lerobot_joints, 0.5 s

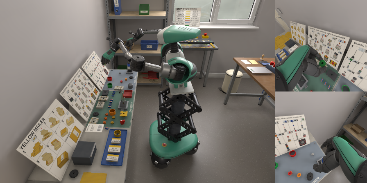R joints 36 107 -12 123 77 -69 92, 480 -400 321, 30 24 -92, 62 -78 0, 43, tips 15 7 124, 15 86 125, 6 44 74, -10 40 66, -21 39 60. L joints 110 2 -83 65 54 -101 121, 641 -34 324, 33 -21 -92, -54 -84 0, 9, tips 16 -29 125, 16 -63 125, 6 -44 67, -10 -41 59, -22 -41 53. Torso joints 218. Base. Camera 264 1346 942, 6 -83 -55, -100 -6 -1
{"right_j1.pos": 36.2, "right_j2.pos": 107.3, "right_j3.pos": -12.5, "right_j4.pos": 122.8, "right_j5.pos": 76.7, "right_j6.pos": -68.9, "right_j7.pos": 92.1, "right_grip.pos": 44, "right_thumb_x.pos": 15.4, "right_thumb_y.pos": 7.3, "right_thumb_z.pos": 124.4, "right_index_x.pos": 14.9, "right_index_y.pos": 85.9, "right_index_z.pos": 125.5, "right_middle_x.pos": 6.4, "right_middle_y.pos": 43.8, "right_middle_z.pos": 73.9, "right_ring_x.pos": -10.1, "right_ring_y.pos": 40.0, "right_ring_z.pos": 66.2, "right_little_x.pos": -21.1, "right_little_y.pos": 38.9, "right_little_z.pos": 59.7, "left_j1.pos": 109.7, "left_j2.pos": 2.2, "left_j3.pos": -83.3, "left_j4.pos": 64.9, "left_j5.pos": 53.6, "left_j6.pos": -100.7, "left_j7.pos": 120.9, "left_grip.pos": 10, "left_thumb_x.pos": 16.0, "left_thumb_y.pos": -28.9, "left_thumb_z.pos": 124.7, "left_index_x.pos": 15.7, "left_index_y.pos": -62.9, "left_index_z.pos": 125.4, "left_middle_x.pos": 6.2, "left_middle_y.pos": -43.7, "left_middle_z.pos": 66.8, "left_ring_x.pos": -9.6, "left_ring_y.pos": -41.1, "left_ring_z.pos": 59.1, "left_little_x.pos": -21.6, "left_little_y.pos": -40.5, "left_little_z.pos": 53.5, "t1.pos": 218.0, "forward.pos": 0.0, "left.pos": 0.0, "turn_left.pos": 0.0}

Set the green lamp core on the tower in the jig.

{"right_j1.pos": 37.0, "right_j2.pos": 107.7, "right_j3.pos": -13.5, "right_j4.pos": 122.8, "right_j5.pos": 77.0, "right_j6.pos": -68.5, "right_j7.pos": 92.0, "right_grip.pos": 44, "right_thumb_x.pos": 15.4, "right_thumb_y.pos": 7.2, "right_thumb_z.pos": 124.4, "right_index_x.pos": 14.9, "right_index_y.pos": 85.5, "right_index_z.pos": 125.5, "right_middle_x.pos": 6.4, "right_middle_y.pos": 43.8, "right_middle_z.pos": 73.5, "right_ring_x.pos": -10.2, "right_ring_y.pos": 39.9, "right_ring_z.pos": 66.1, "right_little_x.pos": -21.5, "right_little_y.pos": 38.8, "right_little_z.pos": 59.7, "left_j1.pos": 109.8, "left_j2.pos": 2.1, "left_j3.pos": -83.3, "left_j4.pos": 65.1, "left_j5.pos": 53.5, "left_j6.pos": -100.8, "left_j7.pos": 121.1, "left_grip.pos": 0, "left_thumb_x.pos": 15.0, "left_thumb_y.pos": -35.9, "left_thumb_z.pos": 122.7, "left_index_x.pos": 16.5, "left_index_y.pos": -56.0, "left_index_z.pos": 123.7, "left_middle_x.pos": 6.1, "left_middle_y.pos": -43.7, "left_middle_z.pos": 66.7, "left_ring_x.pos": -9.7, "left_ring_y.pos": -41.2, "left_ring_z.pos": 59.0, "left_little_x.pos": -21.3, "left_little_y.pos": -40.6, "left_little_z.pos": 53.4, "t1.pos": 218.1, "forward.pos": -1.2, "left.pos": -17.8, "turn_left.pos": -5.8}
